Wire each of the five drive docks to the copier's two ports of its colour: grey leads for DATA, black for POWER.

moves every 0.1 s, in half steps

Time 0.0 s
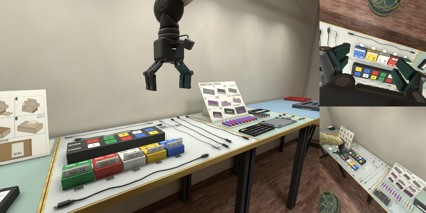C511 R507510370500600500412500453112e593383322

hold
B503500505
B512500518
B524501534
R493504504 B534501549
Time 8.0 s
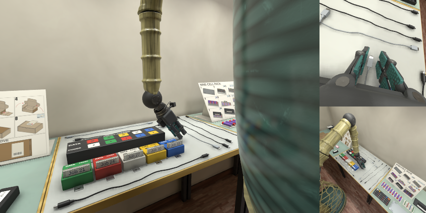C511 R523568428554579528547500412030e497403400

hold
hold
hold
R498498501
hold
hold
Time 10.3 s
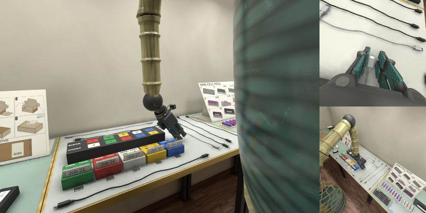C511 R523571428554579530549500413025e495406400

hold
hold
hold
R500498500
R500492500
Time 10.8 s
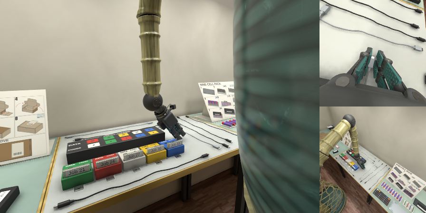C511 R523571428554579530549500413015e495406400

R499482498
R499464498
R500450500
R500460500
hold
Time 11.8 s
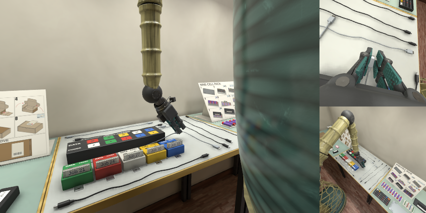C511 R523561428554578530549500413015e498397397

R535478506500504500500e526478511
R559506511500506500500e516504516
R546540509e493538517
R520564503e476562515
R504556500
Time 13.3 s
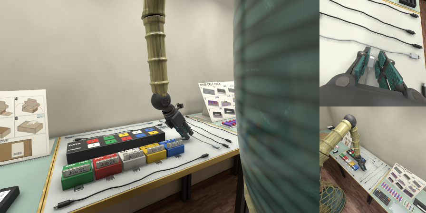C511 R532571430555579529546500411024e497406401

R496500497503500494500
R494498497509500484500
R490498494516500471500
R486498492522500461500e432564455
R485500490521500459500e434572454
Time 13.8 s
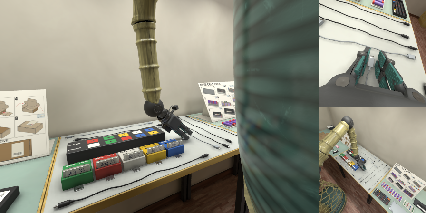C511 R531570429569563536546500411024e487415395

R486500492518500465500e446566459
R492500493513500474500
R495500496508500485500
R497498499503500494500
hold
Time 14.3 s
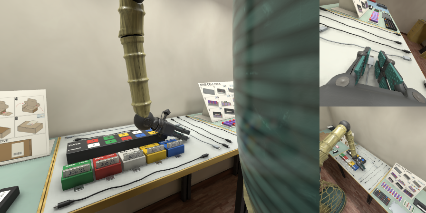C511 R528570428580544541546500411024e478426388

R502500499
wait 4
R502500499
hold
hold
hold
R500500500502500499500
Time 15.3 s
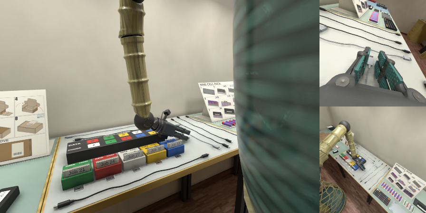C511 R529570428580544541546500411024e478426388

R499500503
R501502502500498500500
R504504503
R504506503
R499498498
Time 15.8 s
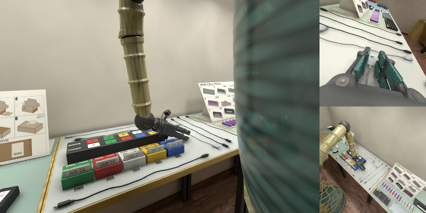C511 R529571428579544542547500412024e478427388

R499498498
hold
hold
hold
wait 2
R500498500500500500476
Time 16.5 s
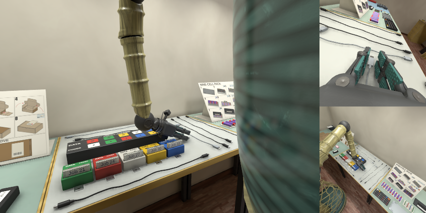C511 R529571428579544542547500412024e477426387

hold
hold
hold
R500498500
R500490500
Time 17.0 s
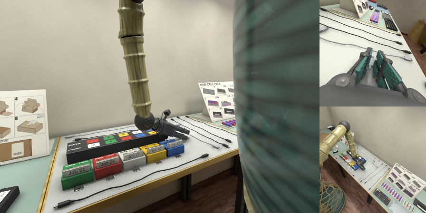C511 R529570428579544542547500412015e478426387

R499478498
R499462498
R500452500
R500464500
hold
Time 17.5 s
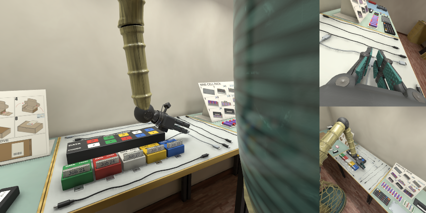C511 R529562428579544542547500412015e478418385

hold
hold
hold
R500484500
R499464498e511462499
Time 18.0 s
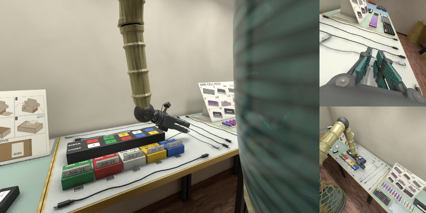C511 R529561428579544542547500412015e479417385

R496434493495500512500e535412502
R493416483487502526500
R487430473476502545500
R483458464466498559500e634354541
R478484464462488564500e643382550
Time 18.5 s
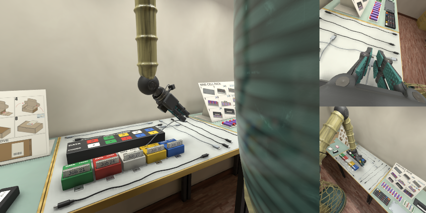C511 R526545423562571534548500412015e498385388

R477500467460474560500e633414548
R476508468460458551500e615444544
R474508473460448544500
R475506479464446535500
R478508485469448526500
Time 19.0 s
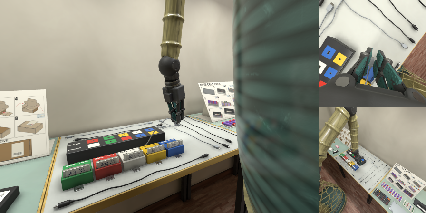C511 R519546415514598516577499436015e528370400

R481508490474452519500e599510560
R482506492477458512500e623526576
R483504493478462510500e630538575
R484506491477462508500e619548568
R480506488476458506500e606556561
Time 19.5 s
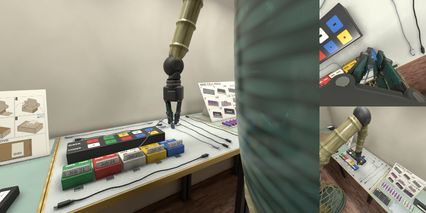C511 R514547412500600496596499471015e557378417

R476506486475454504500e591566555
R474508485472450504500e585582556
R473512483470446500500e563592553
R470518482470440498500e518590542
R467526477470438496500e482584535
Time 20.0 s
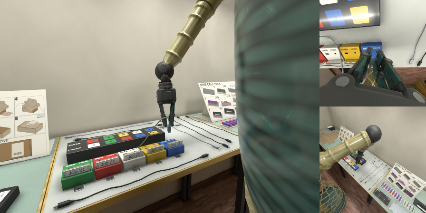C511 R507550409507596472598499520015e574398431

R470528478476448493500e459572525
R479530482483460493500e454556516
R490528490492478498500
R498522496
hold
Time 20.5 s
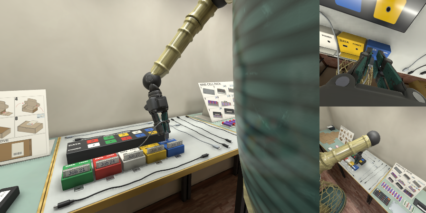C511 R503557405521591463588499548015e565411435

R499502498500500500500
hold
hold
R500500500
R500502500
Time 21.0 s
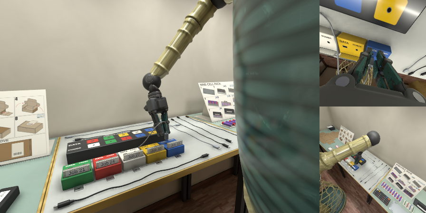C511 R503558405521591463588500548015e564412435

R499506498
R499508498501500502500
R499508498
R499506498
R499506498
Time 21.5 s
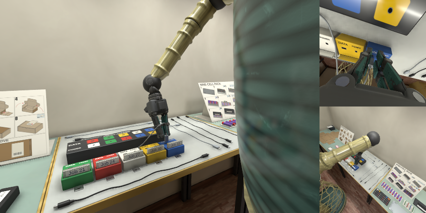C511 R502560405520591463588500548015e564413435

R499508498
R499508498
R498508496
R496508497
R495508496
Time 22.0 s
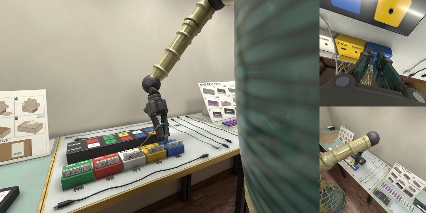C511 R502561405521590463587499548015e562414435

R495510496
R498510496
R502512499
R502516499
R502520499
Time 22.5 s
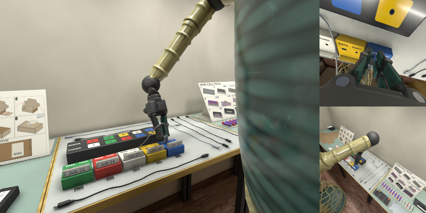C511 R502561405521590463588499548015e562414435

R502524499
R502528499
R503500501504500503500
hold
hold
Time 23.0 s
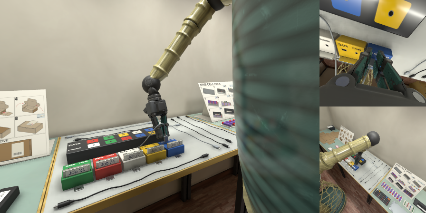C511 R502561405520591463588500548015e563414435

hold
hold
hold
R501500497501500502500
hold
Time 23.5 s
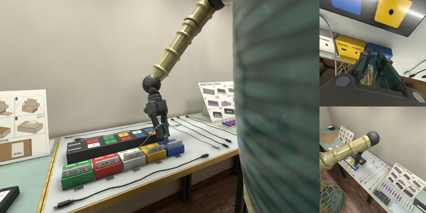C511 R502561405520591464588500548015e563413435

R501498497
hold
hold
R500498500
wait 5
R497500499
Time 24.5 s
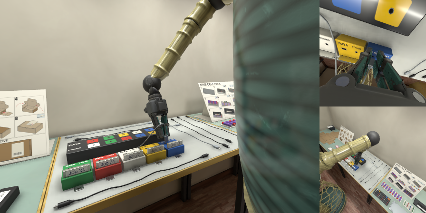C511 R502561405520591464588500548015e563413435

hold
hold
hold
R501498497497500504500
R499494498492500511500
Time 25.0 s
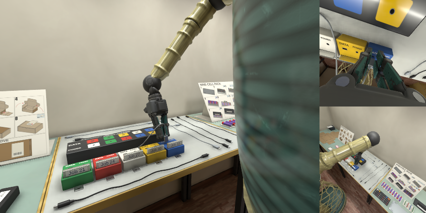C511 R502561405519591463588501548015e564413435

R499494498492500514500
R501496497
R500502496
R498504496
R499504498
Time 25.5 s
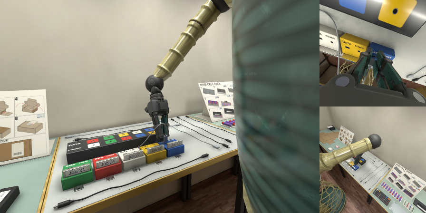C511 R502560404514591460587508548015e570416436

R503502501
R504502503
R504500503
R504500503
R505500502
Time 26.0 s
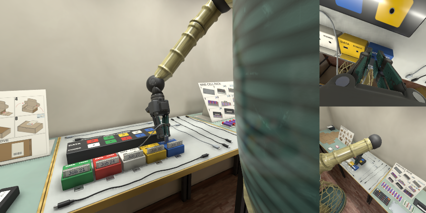C511 R503561405514591460587508548015e570416437

R502502499
R498504496
R495506496
R495510496
hold
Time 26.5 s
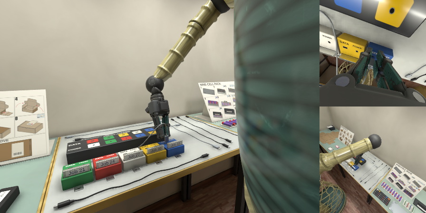C511 R503561405515590459587507548015e569416437

R499500498501500502500
hold
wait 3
R499500498
hold
R498496496499502503500
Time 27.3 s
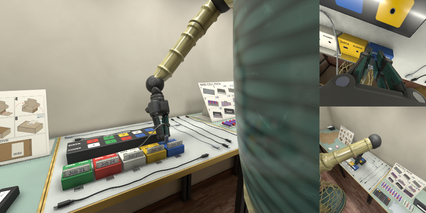C511 R502561405514590460587508548015e569416437

R501494497
R504496498
R505500497
R501504497
R499504498
